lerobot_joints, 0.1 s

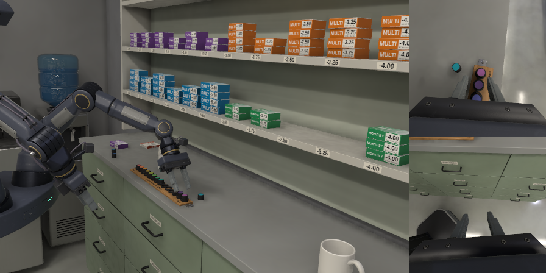R joints 13 16 -4 102 13 46 103, 489 -277 95, 32 38 -87, 76 -65 0, 42. L joints -30 63 -43 60 49 48 119, 704 35 49, 40 -37 -84, -69 -73 0, 42. Torso joints 522. Camera 941 -1275 548, -12 97 -23, 99 13 4
{"right_j1.pos": 12.8, "right_j2.pos": 15.6, "right_j3.pos": -4.0, "right_j4.pos": 101.6, "right_j5.pos": 13.3, "right_j6.pos": 46.3, "right_j7.pos": 103.0, "right_grip.pos": 38, "left_j1.pos": -29.8, "left_j2.pos": 62.8, "left_j3.pos": -42.7, "left_j4.pos": 59.6, "left_j5.pos": 49.3, "left_j6.pos": 48.0, "left_j7.pos": 118.8, "left_grip.pos": 38, "t1.pos": 522.0}

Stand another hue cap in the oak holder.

{"right_j1.pos": 12.8, "right_j2.pos": 15.7, "right_j3.pos": -4.0, "right_j4.pos": 101.5, "right_j5.pos": 13.3, "right_j6.pos": 46.3, "right_j7.pos": 103.0, "right_grip.pos": 38, "left_j1.pos": -25.9, "left_j2.pos": 66.3, "left_j3.pos": -44.1, "left_j4.pos": 48.1, "left_j5.pos": 48.7, "left_j6.pos": 52.2, "left_j7.pos": 125.5, "left_grip.pos": 38, "t1.pos": 521.9}
